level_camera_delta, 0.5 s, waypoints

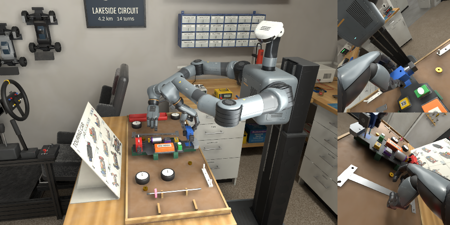R -75 687 1290, 0 100 0, -10 0 -99, 17, tips 17 23 108, 26 70 109, 6 44 75, -13 40 67. L 106 599 1130, -1 100 -1, -99 -1 -13, 26, tips 18 -27 123, 26 -70 124, 6 -69 124, -14 -43 56. Base. Camera 737, 0 41 91, 100 -1 0

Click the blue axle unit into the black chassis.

R500500500500500500501t500500500i500500500m500500500r500500500 L500502502500500500485t502476492i499512497m500511496r500500500 B500500500
